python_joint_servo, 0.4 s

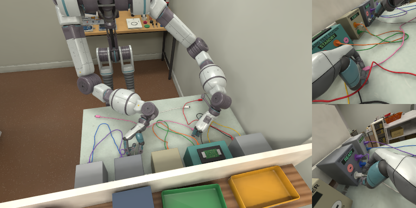R joints 43 -1 -51 77 -42 -96 153, 766 41 46, 82 -1 -57, -1 -100 0, 9, tips 21 37 153, 23 79 155, 9 54 93. L joints 35 49 -22 79 83 -64 -43, 665 427 -2, -11 -10 -99, -72 69 0, 1, tips 24 -41 133, 28 -71 135, 9 -55 79. Torso joints 536. Base. Camera 1180 28 943, -63 17 -76, 21 98 4
right.servo_j([0.748, -0.020, -0.897, 1.342, -0.728, -1.672, 2.677])
right.gripper.move(0.009)
right.move_thumb(0.021, 0.037, 0.153)
right.move_index(0.023, 0.079, 0.155)
right.move_middle(0.009, 0.054, 0.093)
left.servo_j([0.617, 0.854, -0.392, 1.381, 1.446, -1.117, -0.750])
left.gripper.move(0.001)
left.move_thumb(0.024, -0.041, 0.133)
left.move_index(0.028, -0.071, 0.135)
left.move_middle(0.009, -0.055, 0.079)
torso.move(0.536)
base.move(0.000, 0.000, 0.000)

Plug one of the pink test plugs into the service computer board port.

right.servo_j([0.745, -0.016, -0.898, 1.362, -0.730, -1.682, 2.667])
right.gripper.move(0.012)
right.move_thumb(0.021, 0.036, 0.153)
right.move_index(0.023, 0.083, 0.155)
left.servo_j([0.619, 0.852, -0.393, 1.376, 1.445, -1.117, -0.753])
left.gripper.move(0.000)
left.move_thumb(0.025, -0.048, 0.131)
left.move_index(0.029, -0.064, 0.132)
